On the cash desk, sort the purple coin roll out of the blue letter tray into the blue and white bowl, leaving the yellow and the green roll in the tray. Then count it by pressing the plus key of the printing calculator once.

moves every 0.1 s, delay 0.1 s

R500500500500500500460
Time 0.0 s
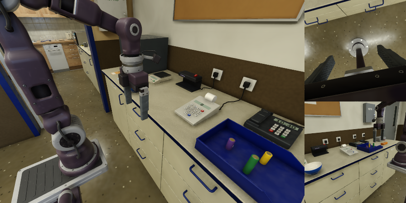C532 R485573350500600500556500417110e432490321

R508502500500500499460
R520505500501501497460
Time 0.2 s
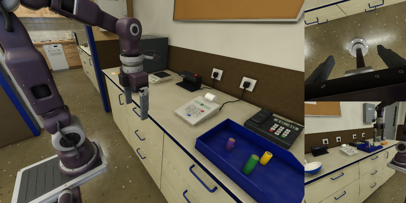C532 R485573350500600500556500417108e432490321

R535508500503502495462
R546510500504503493500
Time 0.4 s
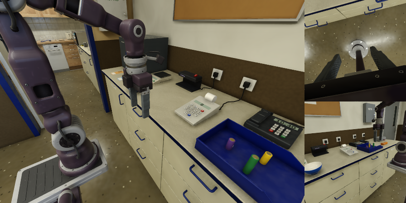C532 R488574350502600500555500417076e434490322

R553511500505503490500
R556512500506504488500
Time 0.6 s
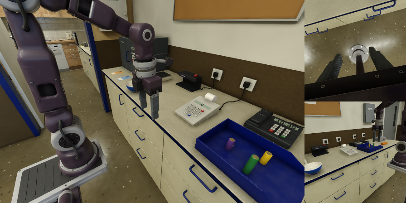C532 R500577350507600504553500415068e439490325

R557512500506504487500
R558511500507505486500
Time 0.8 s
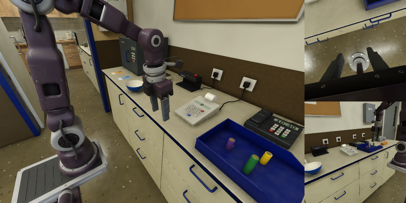C532 R508579350513599507552499414060e444490328

R558511500507505485500
R559510500507505484500
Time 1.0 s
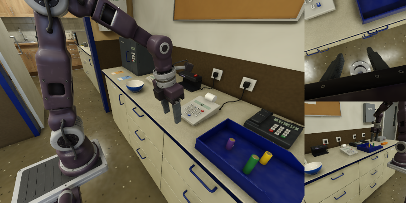C532 R520581350521597511549499413060e450491330

R558510500507505484500
R557510499507505484500
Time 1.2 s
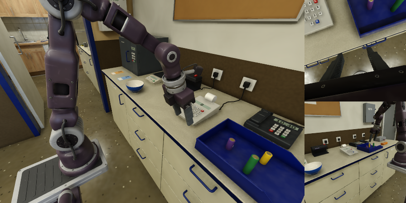C532 R534584350534593515545498411060e456493332

R558511499507505485500
R557511500507505486500
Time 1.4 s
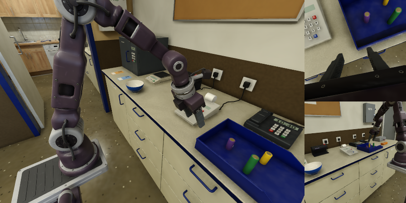C532 R543586350541589518542498409060e462494333

R556512500507504487500
R555514500506504488500
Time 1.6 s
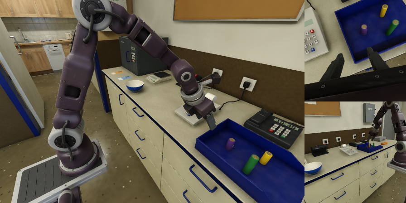C532 R557589350552583521538499408060e469497333

R552518501505503490500
R549522502504503492500
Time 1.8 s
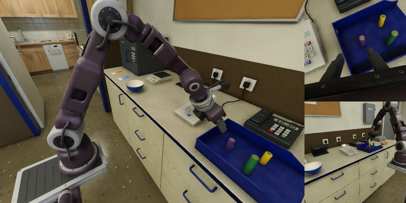C532 R566591349557579522537500407060e478501332

R540525502
R529526503501501497500
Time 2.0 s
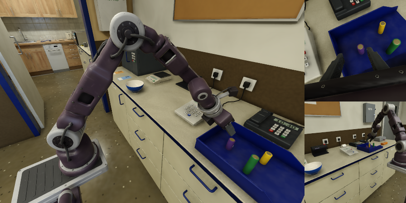C532 R578597350562575523534500406060e486507332

R516520503
hold
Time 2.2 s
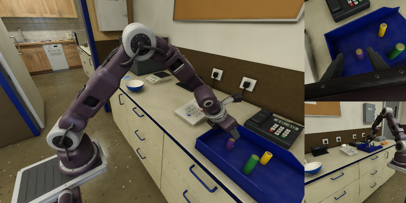C532 R583602350563574523534500406060e492512332

R502501501
hold
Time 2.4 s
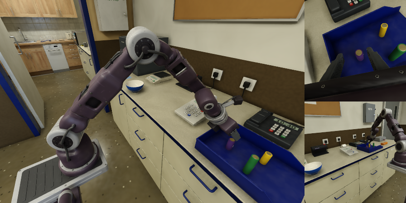C532 R584603350563574523534500406060e494514332

hold
R506513499
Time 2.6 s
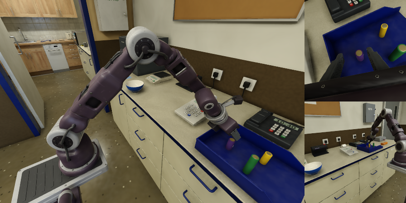C532 R584603351563574523534500406060e494514332

R512526498
R515535499
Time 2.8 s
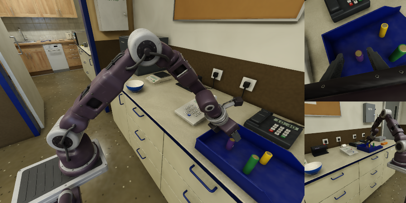C532 R585605350564574523534500406060e495515332

R514535502
R512531503
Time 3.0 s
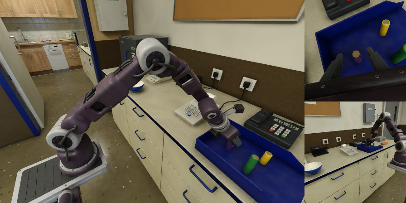C532 R588612350563574523534500406060e500520331

R508523503
R504513502
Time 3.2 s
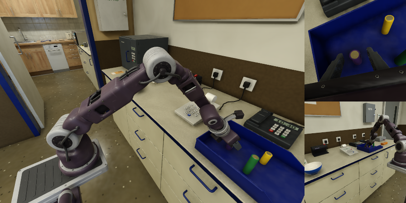C532 R591620351563574523534500406060e504525332

hold
hold
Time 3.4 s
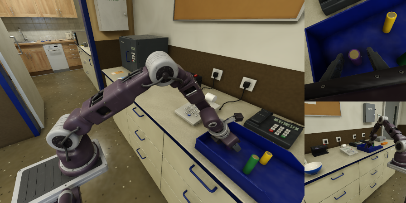C532 R591622351563574523534500406060e506528332

hold
R500500500500500500460
R500500500500500500460
R500500500500500500460
hold
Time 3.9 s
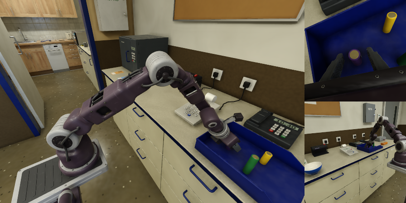C532 R591622351563574523534500406060e506528332

R500500500500500500460
R500500500500500500475
